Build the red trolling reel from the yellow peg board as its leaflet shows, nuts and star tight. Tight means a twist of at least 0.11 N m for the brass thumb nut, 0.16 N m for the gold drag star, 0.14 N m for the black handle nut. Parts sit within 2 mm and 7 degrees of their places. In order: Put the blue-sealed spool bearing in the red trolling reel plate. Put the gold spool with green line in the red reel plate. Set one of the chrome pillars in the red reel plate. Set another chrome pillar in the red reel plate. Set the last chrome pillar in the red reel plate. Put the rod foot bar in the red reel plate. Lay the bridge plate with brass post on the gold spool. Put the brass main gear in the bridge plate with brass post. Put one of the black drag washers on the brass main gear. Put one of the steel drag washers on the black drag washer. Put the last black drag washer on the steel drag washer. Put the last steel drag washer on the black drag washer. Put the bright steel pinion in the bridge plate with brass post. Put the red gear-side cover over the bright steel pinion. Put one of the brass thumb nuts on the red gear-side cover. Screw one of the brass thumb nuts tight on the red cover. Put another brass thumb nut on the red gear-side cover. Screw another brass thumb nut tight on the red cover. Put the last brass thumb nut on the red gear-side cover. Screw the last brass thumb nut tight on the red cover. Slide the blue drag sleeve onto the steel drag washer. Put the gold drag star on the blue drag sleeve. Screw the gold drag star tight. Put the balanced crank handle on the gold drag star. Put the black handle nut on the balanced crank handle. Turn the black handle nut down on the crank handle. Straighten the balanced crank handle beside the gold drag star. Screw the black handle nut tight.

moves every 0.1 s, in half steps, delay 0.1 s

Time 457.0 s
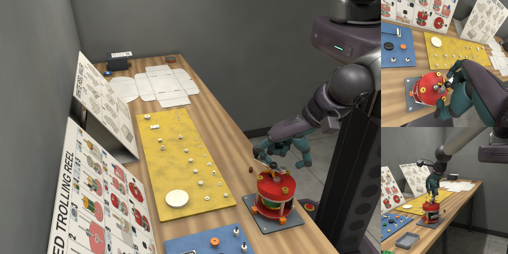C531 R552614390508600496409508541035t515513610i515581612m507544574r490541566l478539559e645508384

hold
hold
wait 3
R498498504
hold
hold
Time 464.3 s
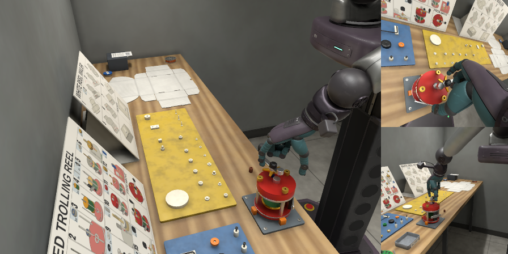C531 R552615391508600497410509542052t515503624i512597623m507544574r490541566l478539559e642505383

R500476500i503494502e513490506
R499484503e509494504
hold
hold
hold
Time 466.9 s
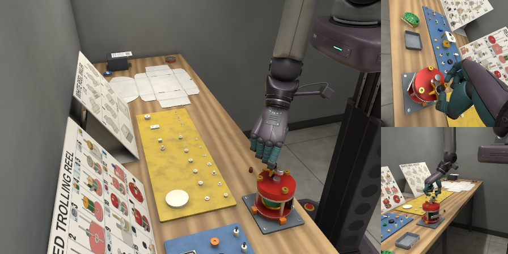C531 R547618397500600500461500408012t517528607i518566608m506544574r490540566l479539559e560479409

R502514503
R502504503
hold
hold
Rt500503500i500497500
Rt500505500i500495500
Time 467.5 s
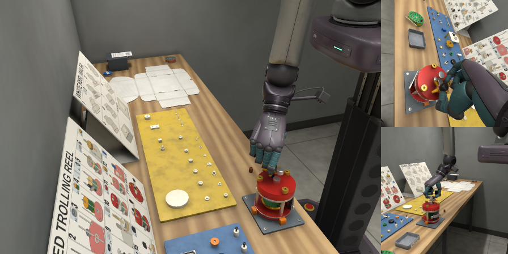C531 R547621397500600500463500407012t517528607i518566608m506544574r490540566l479539559e557483409

Ri500495500
Rt500502500i501495500
Rt500499499i500498499
Rt501509495i502490494m500500498r500500498l500500499
Rt502518490i504483489m500500497r500500497l500500497
Rt503523487i505480486m500500497r500500497
Rt503522487m500500497r500500497l501500497
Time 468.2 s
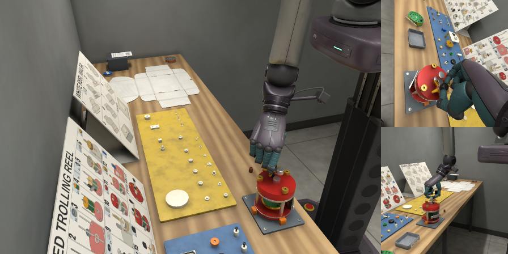C531 R547621397500600500463500407005t518532606i518560607m506544572r490540565l479539558e557483409

Rt503523486i505477485m500500497r500500497
Rm500500497r500500497l501501498
R501498502500510500500m500500497r500500497l500500498e511502487
R501500502500524500500e516504481
R502500503501536502500m500500497r500501497l500500498
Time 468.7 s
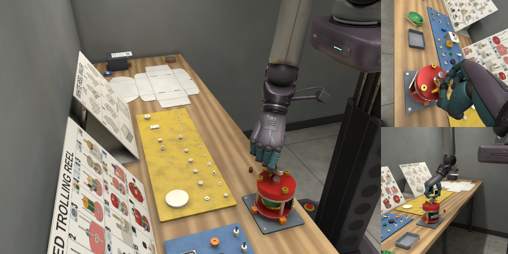C531 R547620397500600500462500407005t518532607i518560608m506544567r490540560l479540554e557483409

R502500503501540502500
R502500503501542502500
R502500503500542500500m500501498r499501499l500501499
R502500503500544500500
R502500503500542500500
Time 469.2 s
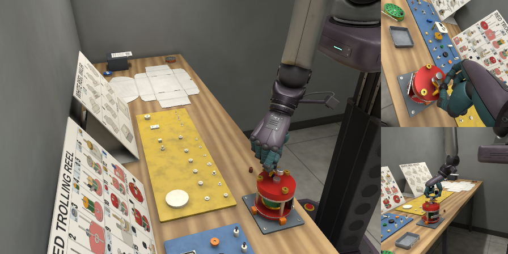C531 R547620398500600500439500421005t518532607i518560608m507544564r490541557l479540552e562483404

R502500503500542500500r500501499l500501499
R502500503500542500500
R502500503500544500500
R502500503500544500500
R502500503500542500500
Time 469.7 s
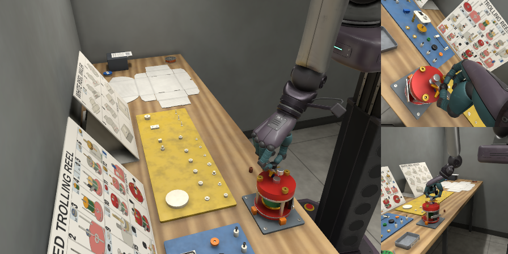C531 R547620398500600500418500443005t518532607i518560608m507545563r490542556l478542551e567483399

R501500502500542500500
R503500501500532500500
hold
R501500502
hold
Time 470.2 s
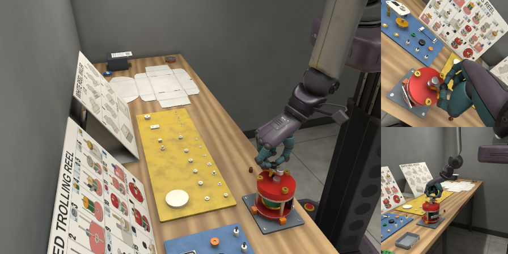C531 R547620398500600500406500466005t518532607i518560608m507545563r490542556l478542551e574483396

hold
Rt502516491i503484490
Rt501504498i501496498
Rt500498500i500501500
Rt500496500i499504500
Rt499494500i499506500m500500501r500500501l500500501
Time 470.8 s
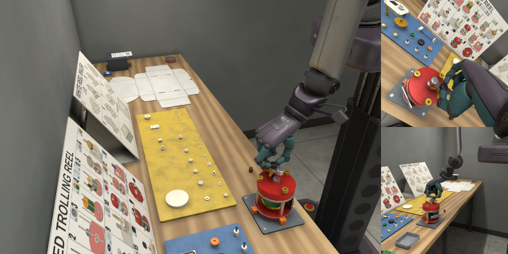C531 R547621398500600500406500467006t518532607i519561609m507545563r490542556l478542551e574483396

Ri499506499m500499505r500500503l501498503
Rt499499500i499503500m500498507r500499503l501498505
Rt500501500m500499507r500498507l500499503
Ri500499500m500500506r500499505
Rr500500504l500500502
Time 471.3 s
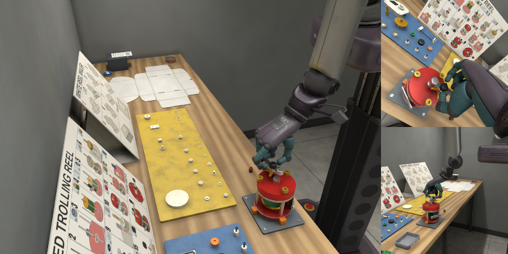C531 R547621398500600500406500467013t517527607i517567608m506543570r490541561l478540555e574483396

Rr500500502
Rm500500501r500500502
Rl500500502
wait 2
R501498502500494500500
R501498502500486500500
R501498502500472500500l501499501
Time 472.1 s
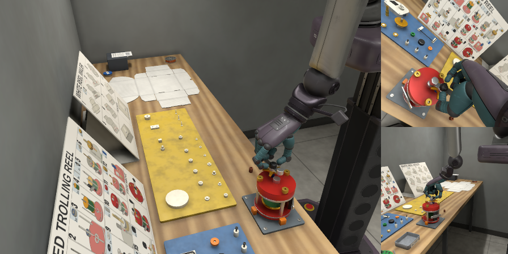C531 R547621398500600500406500466012t517527607i517566608m507543574r490540566l478540559e574483396

R501500502500458500500e472504515
R501500502500446500500
R501500502500438500500
R501498502500434500500
R501498502500434500500
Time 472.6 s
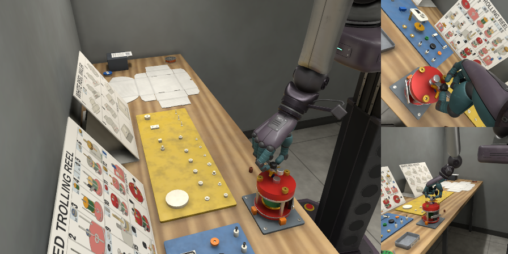C531 R547621397500600500420500440012t517527607i517566608m507543574r490540566l479539560e568483399

R501498502499436498500
R501498502499442498500
R501498502499452498500
R501498502498464501500
R501498502498478501500
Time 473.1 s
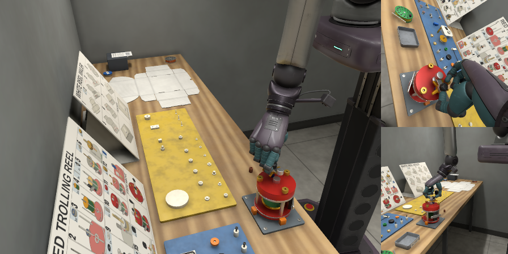C531 R547621397500600501453501412012t517527607i517566608m507543574r490540566l479539560e559483407

hold
hold
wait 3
R503500501
hold
R504498500
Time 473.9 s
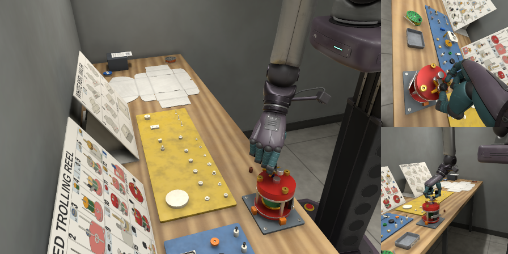C531 R547621397500600500461500408012t517527607i517566608m507543574r490540566l479539560e557483408

hold
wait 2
Rt500502500i500497500
Rt500505500i501495500
Ri501495500
Rt500502500i501495500
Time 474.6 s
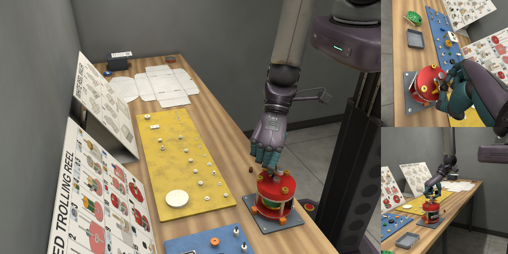C531 R547620397500600500461500408009t517529607i518564608m507543574r490540566l479539560e557483408

Rt500498500i500495500
Rt501504497i501494497
Rt502514493i503487492m500500498r500500497l500500498
Rt502523487i504481486m500500497l501500497
Rt502523487i503480485m500500497r500500497
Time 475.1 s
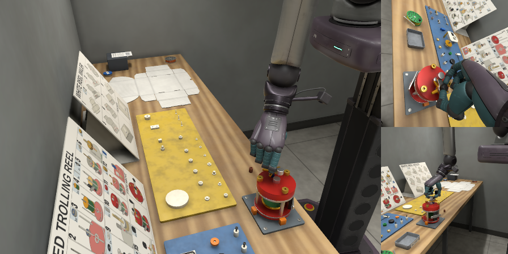C531 R547620397500600500461500408005t518531606i521559608m507543573r490540564l479539558e557483408

Rt503524485i502478484m500500497r500500497l501501497
Rt504522487i503479486m500500497r500500497
R499500503500510500500t503517490i503483489m500500497r500500497l500500498
R499500503500522500500t503517491i503483489m500500497r500500497l500500498
R499500503500534500500t502519489i504481487m500500497l500500498
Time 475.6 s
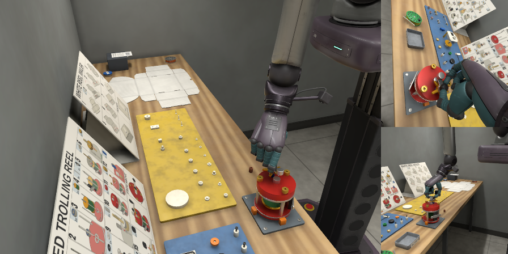C531 R547620397500600500459500409005t518532607i518560609m507543568r490540560l479540554e557483408

R502500503500540500500t502521487i505479485m500500497r500501497l500501498e526504473
R502500503500544500500t502524485i505477483m500500497l500501498
R502500503500544500500t503524485m500501498
R502500503500544500500r499501499l500501499
R502500503500542500500i505477483m500502499
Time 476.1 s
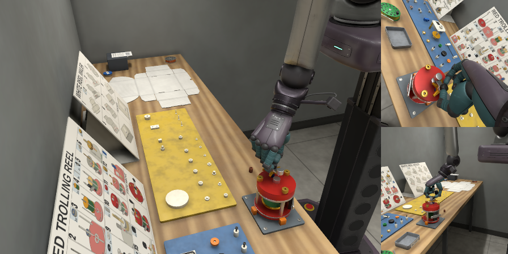C531 R547620397500600500435500424005t517532607i519560609m507544563r490541557l479541551e562483404

R502500503500542500500
R502500503500542500500r500502499
R502500503500542500500
R502500503500542500500
R502500503500542500500t503522487i505478485
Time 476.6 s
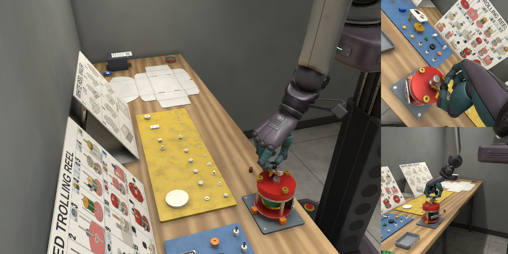C531 R547620397500600500415500447006t518532607i518560609m507545563r490543556l478541551e568483399

R502500503500542500500t503523485i505477483
R502500503500534500500t503524485
hold
Rt503522487i505478485
Rt503523485i505477483
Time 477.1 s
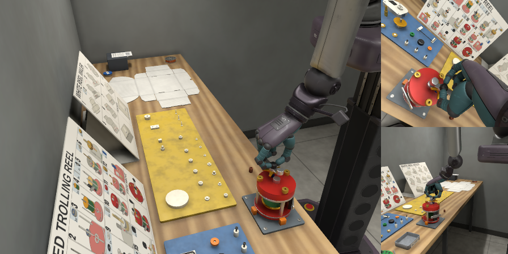C531 R547620398500600500405500468006t518532607i519560609m507545563r490543556l478541551e574482396

hold
hold
Rt502516491i504483490
Rt500504498i501495498
Rt500498500i500501500
Rt500496500i500504500
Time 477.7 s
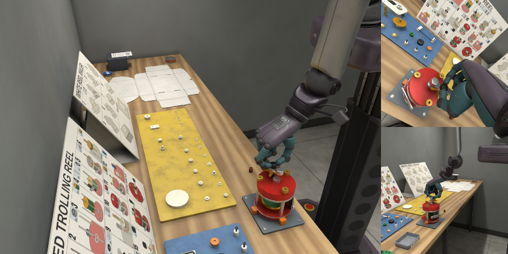C531 R547620398500600500405500469006t518532607i518560609m507545563r490543556l478541551e574482395

Rt499494500i499507499m500500501r500499501l500500501
Rt499495500i499506499m500499505r500498504l500500503
Rt500499500i500503500m500498507l500499503
Rt500502500m500498508r500499506l501498505
Ri500499500m500500506l500499503
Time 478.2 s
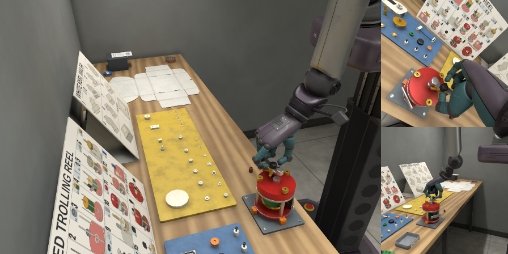C531 R547620398500600500405500469014t517526607i517567608m507544568r490541559l478541554e574482395

Rm500500504r500500504l500500503
Rr500500502l500500502
Rr500500502
Rm500500501l501500501
Rr500499501l501500501
Rr500499501
R501500502500494500500l500499501
R501500502500484500500
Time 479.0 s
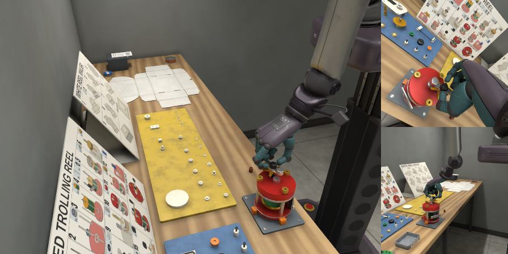C531 R547620398500600500405500468012t517528607i517566608m507543574r490540566l479540559e574482395

R501500502500470500500
R501498502500456500500e469504518
R501498502500446500500
R501498502500438500500
R501498502500434500500
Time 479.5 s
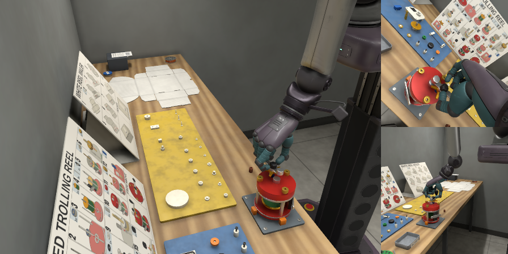C531 R547621397500600501417500445012t517528607i517566608m507543574r490540566l478539559e570483398

R501500502499432498500
R501500502497436499500
R501498502497442499500
R501498502498452501500e476500522
R501498502500464500500
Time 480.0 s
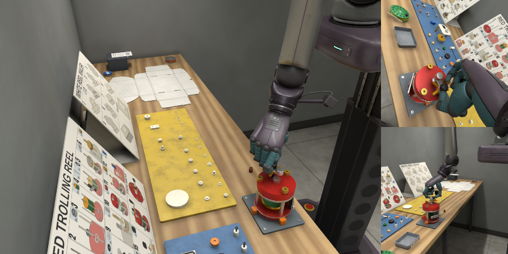C531 R547621397500600500449500414012t517528607i517566608m507543574r490540566l478539559e560483406

R504498502500476500500
hold
R501498502
hold
hold
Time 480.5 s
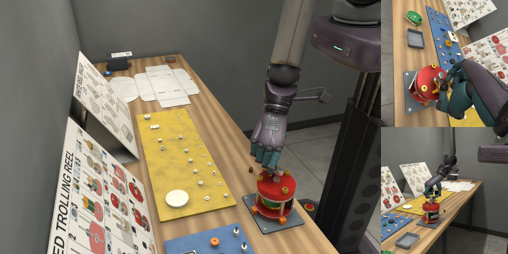C531 R547620397500600500461500408012t517528607i517566608m507543574r490540566l478539559e558483408

hold
Rt500502500i500497500
Rt501505500i501495500
Ri501495500
Rt500499500i501494500
Ri501495500
Rt501504497i501494497m500500499
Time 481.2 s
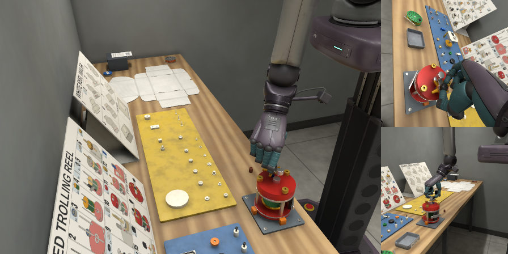C531 R547620397500600500461500408007t518530607i518561608m507543574r490540566l478539559e558483408

R502500503t501515492i502488491m500500497r500500498l501501498
Rt503523487i504481486r500500497
Rt503523487i505480486m500500497r500500497l501500497
Rt503524486i505478485m500500497r500500497l501500498
Rm500500497r500500497l500500498
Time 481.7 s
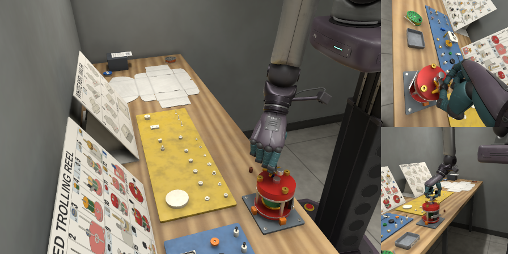C531 R547621397500600500461500408005t518532606i518560608m507543571r490540563l479540557e557483408

R501500502500510500500i505477484m500500497r500500497l500500498
R501500502500524500500m500500497r500500497l500500498
R502500503500536500500
R502500503500540500500m500500497r500501497l500501498
R502500503500542500500
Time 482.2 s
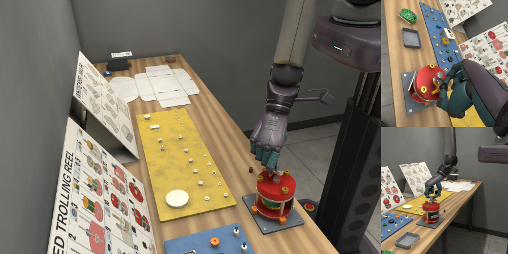C531 R547620397500600500452500412005t518532607i518560608m507544566r490540559l479540554e559483407

R502500503500542500500
R504500502500544500500i505477483m500501498r500501499l500501498
R504500502500544500500
R504500502500542500500
R504500502500542500500r499502499
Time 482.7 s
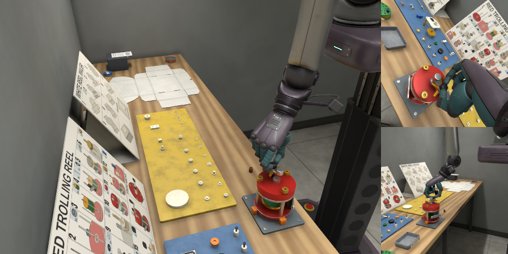C531 R547620398500600500428500431005t518532607i518560608m507544563r490541557l478541551e564483402

R502500503500542500500
R502500503500542500500e542498473
R504500502502542499500
R504500502500542500500
R503500501500534500500
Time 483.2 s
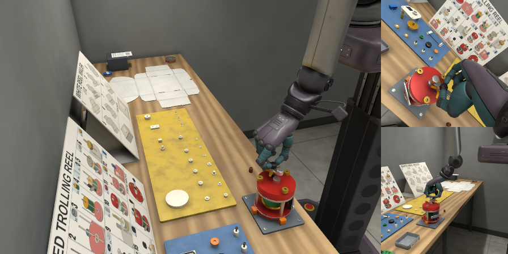C531 R547620398500600500411500455005t518532607i518560608m507545563r490543556l478541551e571483397

hold
hold
hold
hold
Rt502521488i505479485
Rt500510495i502489494
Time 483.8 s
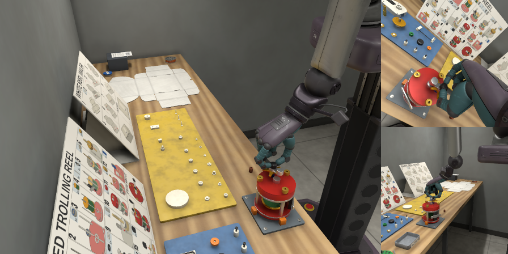C531 R547620398500600500405500469005t518532607i518560608m507545563r490543556l478541551e575483395

Rt500499500i500501500
Rt500497500i500502500
R501500502t500495500i499505500
Rt500494501i499506499m500499504r500499502l500499501
Rt500497500i500504499m500499506r500498506l501498505
Rt500500499m500500507r500499505l500499504
Rm500500506r500499503l501498504
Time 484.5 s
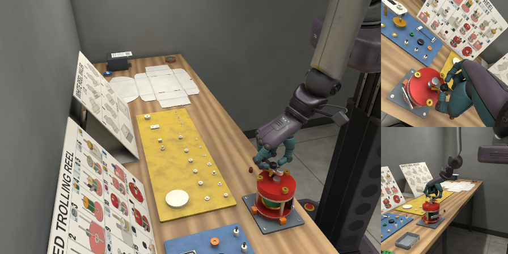C531 R548621398500600500405500469014t518526607i517567608m507544566r490542558l478540552e575483395

Ri500499500m499500505r500500502l501499504
Rr500500502l501500504
Rm500500502r500500502
Rr500500502
Rr500500502l500500501
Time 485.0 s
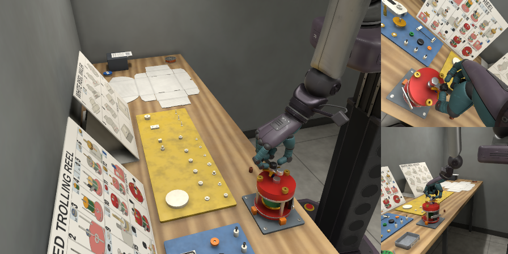C531 R547621398500600500405500469013t518527606i518566608m506543574r490541564l479539559e575483395

hold
R501498502500498500500
R501498502500490500500r500499501
R501498502500478500500
R501500502500462500500
R501500502500450500500
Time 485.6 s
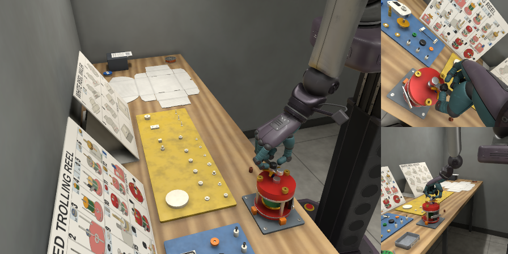C531 R547620398500600500407500462013t518527606i518566608m506543574r490540566l479539560e574483396

R501500502500440500500
R503498501500436500500
R503498501499432498500
R503498501499434498500
R501498502497438499500e459500534
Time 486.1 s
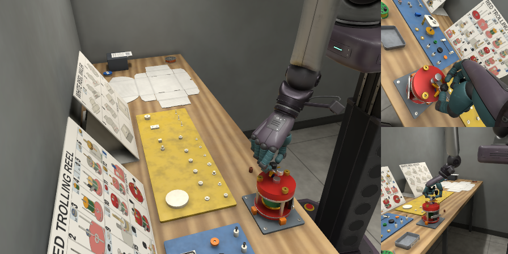C531 R547621397500600501432501427013t518527606i518566608m506543574r490540566l479539560e564483402

R501498502497446499500
R501498502500458500500
R503498501500470500500
hold
hold
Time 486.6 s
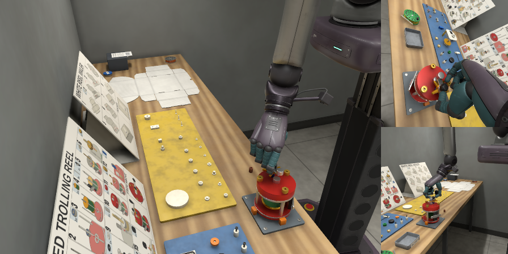C531 R547620397500600500459500409013t518527606i518566608m506543574r490540566l479539560e558483407

R501500502
hold
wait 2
Rt500505500i501495500
hold
R501498502500498500500i500495500
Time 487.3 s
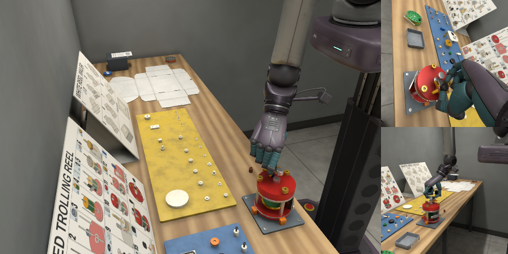C531 R547621397500600500461500408009t518529606i518563608m506543574r490540566l479539560e558483408

Rt499498500i500495500
R501498502t500499499i500499499
Rt501509496i502491495m500500498r500500498l500500498
Rt502519491i504484489m500500497r500500497
Rt502522488i504480486m500500497r500500497l501500497
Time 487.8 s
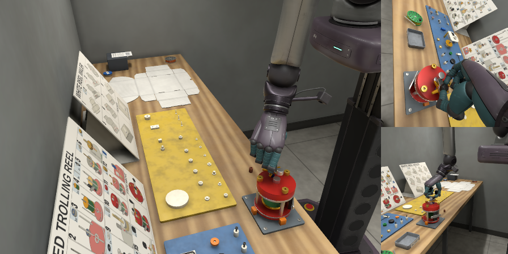C531 R547621397500600500461500408006t518531606i518560607m507543573r490540565l478539559e558483408

Rm500500497r500500497
Rt503523487i505477485m500500497r500500497l501501497
R501500502500504500500i505477484m500500497r500500497
R501500502500516500500m500500497r500500497l500500498
R501500502500530500500m500500497r500501497l500500498
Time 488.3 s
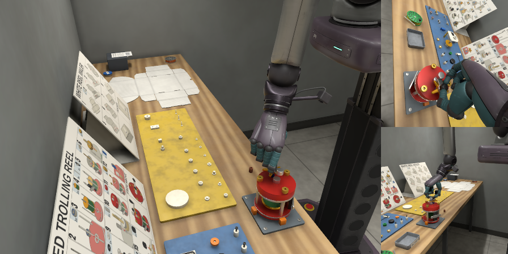C531 R547620397500600500461500408005t518532606i518560608m507544568r490540560l479540555e558483408

R501500502500540500500
R501500502500542500500m500500497r500501498l500501498
R502502503498544501500
R502502503498542501500
R502500503500544500500m500501499r500501499l500501499
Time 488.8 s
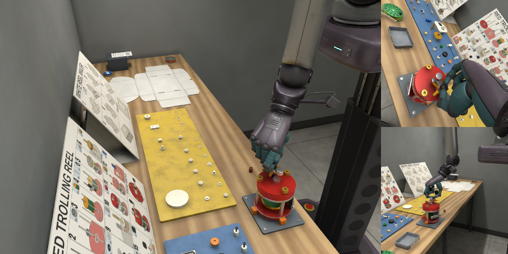C531 R547620397500600500437500422005t518532607i518560608m507544564r490541557l478541552e561483405

R502500503500544500500
R502500503500544500500
R502502503500544500500r499502499
R502502503500542500500
R502500503500542500500
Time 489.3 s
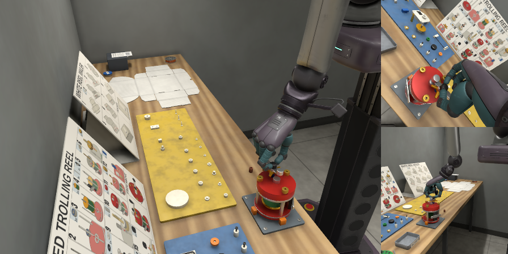C531 R547620397500600500417500445005t518532607i518560608m507545563r490543556l478542551e567483400

R502500503500542500500
R504502502500540500500
R503502501500528500500
hold
hold
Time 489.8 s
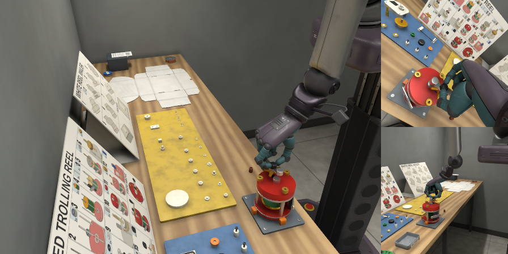C531 R548620398500600500405500468005t518532607i518560609m507545563r490543556l478542551e574482396

R501500502
hold
Rt502521487i505478485
Rt501510495i502489494
Rt500499500i500501500
Rt500497500i500503500
Rt500495500i500505500
Rt500495501
Rt500498500i499504500m500500501r500499501l500500501
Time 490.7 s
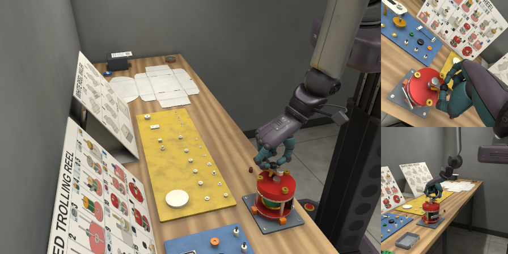C531 R547620397500600500405500469011t518528607i518564609m507545563r490543556l478542551e574482396

Rm500499505r500498504l501498503
Ri500501499m500498507r500499503l500499503
Rm500499507r500499506l501498505
Rm500500506l500500503
Rl500500503
